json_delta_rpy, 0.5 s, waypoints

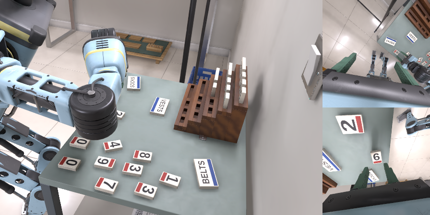R 413 -75 69, 15 34 -93, -95 32 -3, 43. L 475 154 384, 0 0 -100, 0 -100 0, 110. Base. Camera 356 -959 594, 22 79 -58, 97 -21 8

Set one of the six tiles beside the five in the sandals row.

{"right": {"position": {"x": -2.6, "y": 1.1, "z": -54.6}, "rotation": {"roll": 0.3, "pitch": 2.0, "yaw": -2.4}}, "left": {"position": {"x": -0.1, "y": 0.1, "z": 0.2}}, "base": {"forward": 0.0, "left": -0.1, "turn_left": 0.0}}
